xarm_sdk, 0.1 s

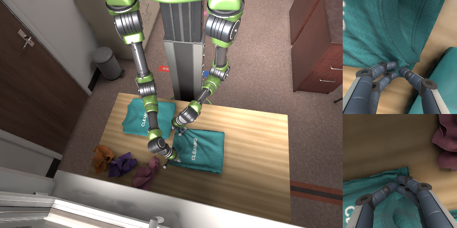R 571 43 801, 0 0 -100, -16 -99 0, 0, tips 0 -13 143, 12 0 146, -12 -1 144. L 367 43 802, 0 0 -100, 25 -97 0, 0, tips 0 5 145, 12 -14 144, -12 -7 148. Base. Camera 822 231 2022, -41 -20 -89, -22 97 -11
right.set_servo_cartesian([570.7, 43.3, 801.2, -179.8, -0.1, -9.4])
right.set_gripper_position(0)
right.move_thumb(0.0, -12.6, 142.7)
right.move_index(11.5, 0.3, 146.3)
right.move_middle(-11.5, -1.4, 144.0)
left.set_servo_cartesian([367.2, 42.7, 801.9, 180.0, 0.1, 14.4])
left.set_gripper_position(0)
left.move_thumb(0.0, 4.8, 144.7)
left.move_index(11.5, -14.2, 144.0)
left.move_middle(-11.5, -7.1, 147.9)
base.move(0.0, 0.0, 0.0)

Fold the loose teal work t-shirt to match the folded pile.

right.set_servo_cartesian([570.5, 43.5, 797.7, -180.0, -0.1, -9.4])
right.move_thumb(0.0, 11.9, 129.0)
right.move_index(11.5, -22.6, 131.8)
right.move_middle(-11.5, -19.3, 133.2)
left.set_servo_cartesian([367.0, 42.0, 798.4, 179.8, 0.3, 14.3])
left.move_thumb(0.0, -24.1, 125.7)
left.move_index(11.5, 4.8, 135.9)
left.move_middle(-11.5, 21.2, 131.8)
base.move(0.0, -0.1, 0.0)
